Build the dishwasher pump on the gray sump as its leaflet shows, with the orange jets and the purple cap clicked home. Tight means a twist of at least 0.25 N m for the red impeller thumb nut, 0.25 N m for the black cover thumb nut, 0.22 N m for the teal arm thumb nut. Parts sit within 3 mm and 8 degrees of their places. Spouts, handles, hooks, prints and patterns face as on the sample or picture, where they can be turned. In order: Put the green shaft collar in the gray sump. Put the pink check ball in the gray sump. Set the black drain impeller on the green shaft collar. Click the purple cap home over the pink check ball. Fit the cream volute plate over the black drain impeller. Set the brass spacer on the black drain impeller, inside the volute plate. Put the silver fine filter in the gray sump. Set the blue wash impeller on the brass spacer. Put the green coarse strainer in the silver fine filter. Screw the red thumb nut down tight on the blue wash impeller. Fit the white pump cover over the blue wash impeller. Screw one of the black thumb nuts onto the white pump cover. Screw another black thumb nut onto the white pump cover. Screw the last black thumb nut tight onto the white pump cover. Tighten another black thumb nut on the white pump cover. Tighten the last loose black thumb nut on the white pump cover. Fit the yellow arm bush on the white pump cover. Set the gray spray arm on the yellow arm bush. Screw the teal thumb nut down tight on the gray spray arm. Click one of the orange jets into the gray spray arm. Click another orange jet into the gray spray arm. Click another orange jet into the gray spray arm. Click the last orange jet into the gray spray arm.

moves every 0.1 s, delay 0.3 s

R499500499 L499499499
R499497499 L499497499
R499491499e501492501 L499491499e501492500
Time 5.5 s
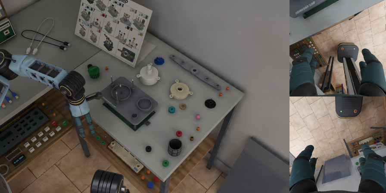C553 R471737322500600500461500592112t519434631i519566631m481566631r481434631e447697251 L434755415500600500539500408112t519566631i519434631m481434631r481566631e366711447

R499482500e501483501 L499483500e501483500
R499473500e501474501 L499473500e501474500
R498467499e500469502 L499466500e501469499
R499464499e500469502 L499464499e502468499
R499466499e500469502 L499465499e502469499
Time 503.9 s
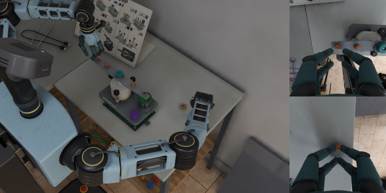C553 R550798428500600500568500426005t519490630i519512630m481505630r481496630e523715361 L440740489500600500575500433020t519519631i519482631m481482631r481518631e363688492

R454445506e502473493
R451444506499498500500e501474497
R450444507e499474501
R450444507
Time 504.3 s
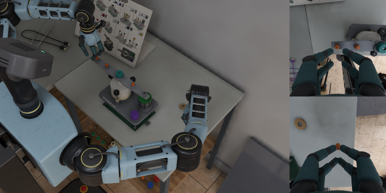C553 R542784430500600501568500427005t519490630i519512630m481505630r481496630e525708356 L440740489500600500575500433020t519519631i519482631m481482631r481518631e363688492

R449444507499498501500
R449443507
R448444507500498501500
R446448508
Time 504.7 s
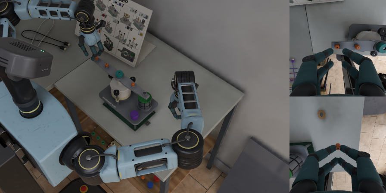C553 R527766432501600500569500428005t519490630i519512630m481505630r481496630e524700356 L440740489500600500575500433020t519519631i519482631m481482631r481518631e363688492

R443455508500498500500
R440467509
R440480509499498501500
R450492507499498501500
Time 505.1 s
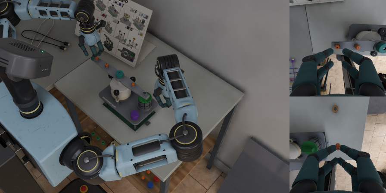C553 R511749435501600501570500429005t519490630i519512630m481505630r481496630e523693360 L440740489500600500575500433020t519519631i519482631m481482631r481518631e363688492

R462499505
R477501502
hold
hold
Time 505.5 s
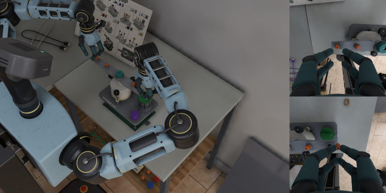C553 R495743438501600500572500430005t519490630i519512630m481505630r481496630e520690366 L439740489500600500575500433020t519519631i519482631m481482631r481518631e363688492

Rt500525485i500460469
hold
R500500499
hold
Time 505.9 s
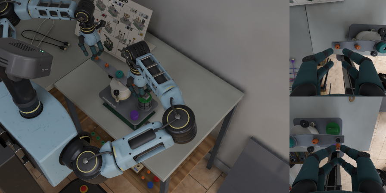C553 R489743439500600500572500431005t519490630i519512630m481505630r481496630e519689368 L439740489500600500575500433020t519519631i519482631m481482631r481518631e363688492

hold
R501500498t499523487i500462473m500466473r500536471
Rt499518492i500469481m500473481r500529480
Rt500512495i500477488m500480488r500522487
R500500499t500511496i500479489m500482490r500520489
hold
Rt500512495
